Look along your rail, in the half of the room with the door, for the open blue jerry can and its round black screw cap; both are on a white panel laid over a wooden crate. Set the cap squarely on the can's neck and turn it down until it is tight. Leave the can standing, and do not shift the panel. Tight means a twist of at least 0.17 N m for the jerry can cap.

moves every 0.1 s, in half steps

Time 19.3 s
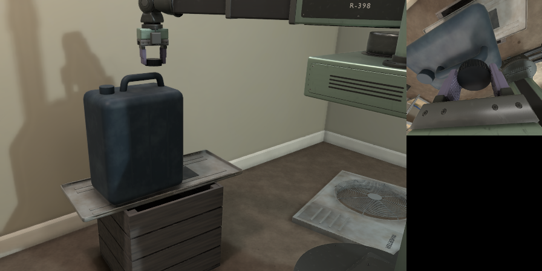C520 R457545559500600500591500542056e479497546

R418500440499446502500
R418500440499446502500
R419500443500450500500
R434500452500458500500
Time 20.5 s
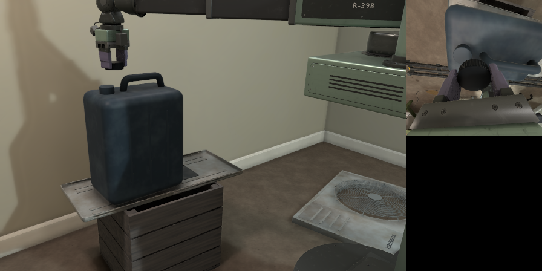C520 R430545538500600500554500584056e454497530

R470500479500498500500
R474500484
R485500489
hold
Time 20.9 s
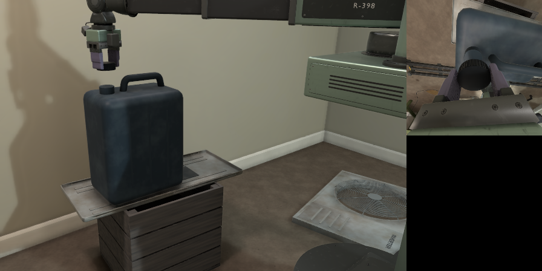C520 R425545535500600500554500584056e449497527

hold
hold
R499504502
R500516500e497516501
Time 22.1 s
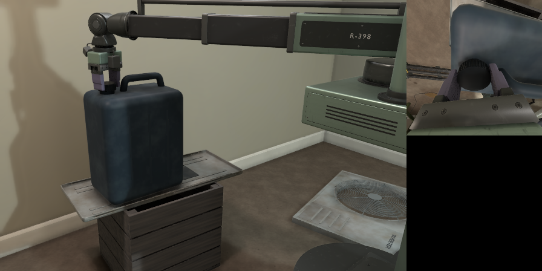C520 R425562535499600500553500584056e449513526

hold
hold
R499504502498524499500
R499504502498554499500
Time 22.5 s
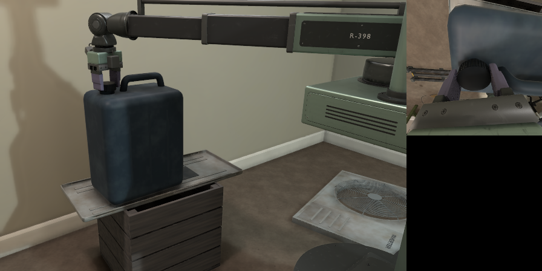C520 R425562535499600500564500577055e449513526

R499504502498580499500
R499504502498598499500
R499504502498606499500
R497504501498610499500
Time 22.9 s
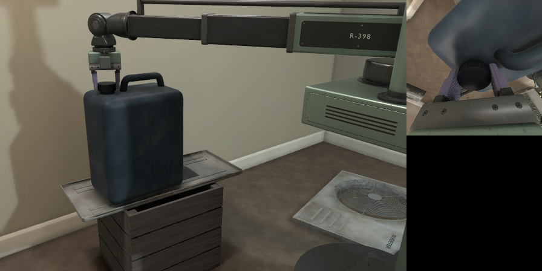C520 R425562535500600501599500513055e448513526

R497504501498610499500
R499502502498608499500
R499502502500608500500
R499502502499610502500
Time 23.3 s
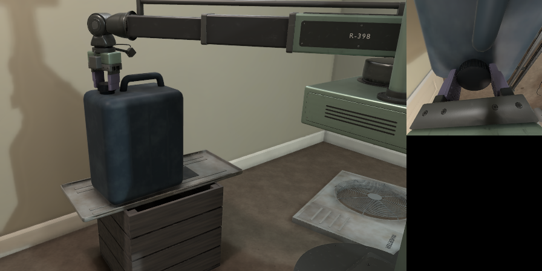C520 R425562535500600500576500436055e448513526

R499502502499608502500
R498502504499608502500
R498502504499610502500
R498502504499610502500
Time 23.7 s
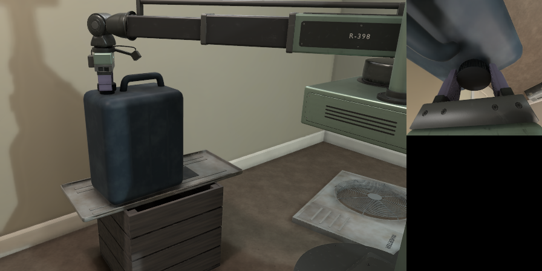C520 R425562535500600500514500401055e448513527

R498502504500608500500
R498500504500608500500
R498500504502608501500
R499500502502608501500
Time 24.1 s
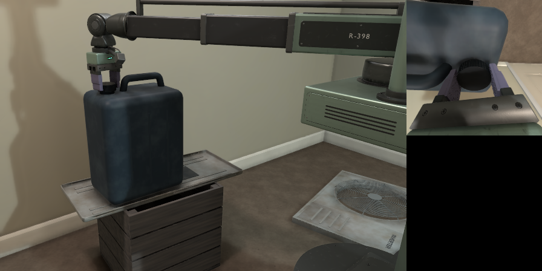C520 R425562535500600500429500429055e448513527

R501500503502610501500
R501500503502610501500
R501500503502608501500
R502500501500606500500
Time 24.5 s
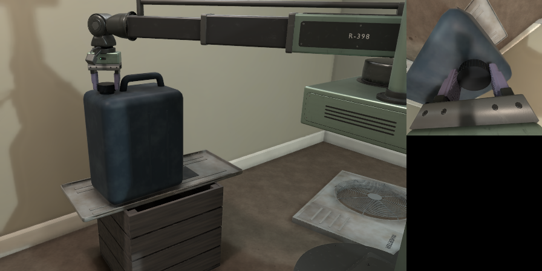C520 R425562535500600499400500505055e448513527

R502500501500608500500
R502498501500608500500
R502498501500606500500
R503498499501606498500
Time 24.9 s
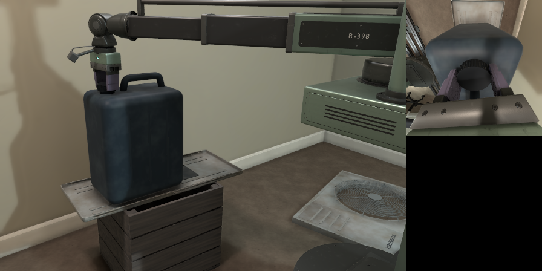C520 R425562535499600499436500577055e449513527

R501500498501608498500
R501500498501604498500
R503498499501586498500
R503498499500564500500
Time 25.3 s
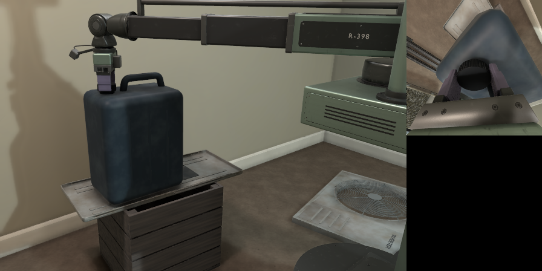C520 R425562535499600500502500600055e449513527

R501498498500536500500
hold
hold
hold
R501500498501500498510
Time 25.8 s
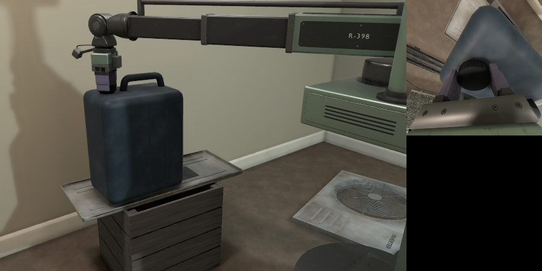C520 R425562535499600500512500599055e449513527

R501500498501500498505
R502498501
hold
R499500502500492500500
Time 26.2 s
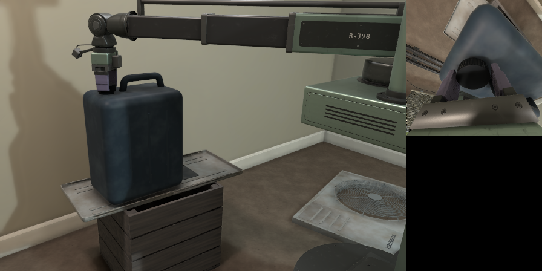C520 R425562535500600500512500599060e449513527

R497502503500476500500
R497500503500450500500
R497500501500420500500
R499500502500400500500
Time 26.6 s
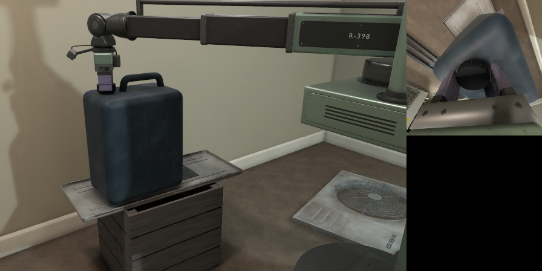C520 R425562535500600500483500599061e448513527

R500500500500394500500
R500502500500394500500
R500500500500394500500
R500500500500394500500
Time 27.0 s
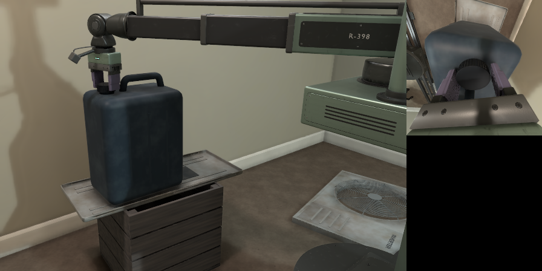C520 R425562535500600500412500547060e448513527

R500500500500394500500
R500500500500394500500
R500500500500394500500
R500500500500394500500
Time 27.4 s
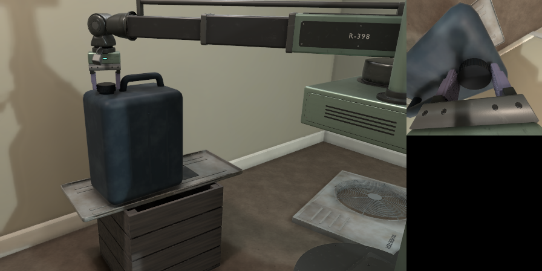C520 R425562535500600500405500468060e448513527

R500500500500394500500
R500500500500394500500
R500500500500394500500
R500500500500394500500
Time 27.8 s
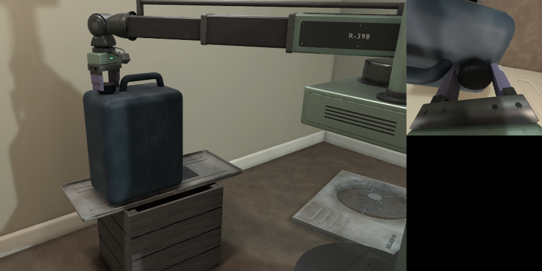C520 R424562535500600500459500409061e448513527

R500500500500394500500
R502500501501394498500
R502500501501394498500
R499500502500394500500
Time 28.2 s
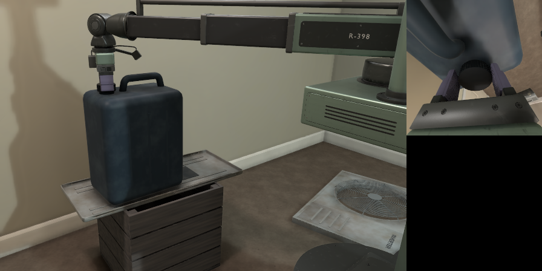C520 R425562535500600500539500408060e448513527

R499500502499394502500
R500500500500406500500
R500500500500424500500
R500500500500450500500
